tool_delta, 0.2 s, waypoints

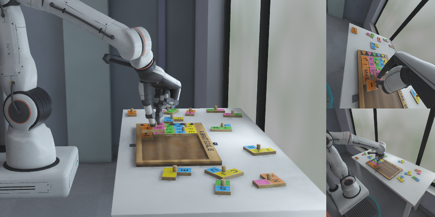R -25 372 1516, 1 100 2, 55 -2 83, 0, tips 21 53 177, 23 80 178, 10 64 92, -14 60 81, -31 59 74. Base. Camera 448, 0 22 98, 100 0 0

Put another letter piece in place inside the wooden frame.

R496494520502500499500t501507498i501495498m500500500r500500500l501499501 B500500500
